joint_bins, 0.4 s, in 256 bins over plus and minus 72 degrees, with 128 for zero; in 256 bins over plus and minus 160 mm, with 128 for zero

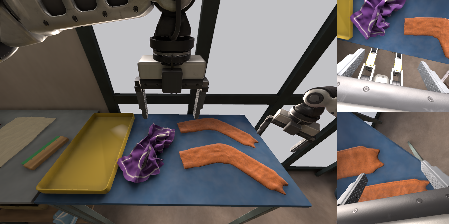R joints 65 75 -70 90 86 -83 58, 431 -440 87, 4 6 -100, -69 -72 -7, 110. L joints 114 15 -84 101 -65 97 -91, 341 -6 304, 0 0 -100, 0 -100 0, 110. Torso joints 377. Base. Head 0 39. Camera 126 0 481, 78 0 -63, 0 -100 0

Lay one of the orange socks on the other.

143 114 107 126 116 133 143 255 128 128 128 128 128 128 128 255 129 128 128 128 128 128
